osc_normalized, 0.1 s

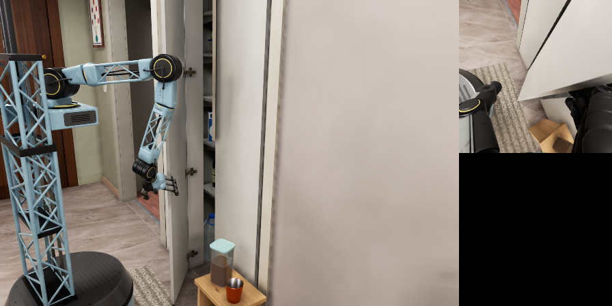R 442 -196 725, 56 41 -72, 77 -57 28, 135, tips 0 -80 176, 30 78 178, 0 78 178, -30 78 178. Camera -481 -1638 1433, 68 68 -28, 71 -70 2

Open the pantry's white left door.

[-0.082, 0.118, 0.002, -0.015, 0.005, -0.005, -0.77, 0.000, 0.000, 0.000, 0.000, 0.000, 0.000, 0.000, 0.000, 0.000, 0.000, 0.000, 0.000]
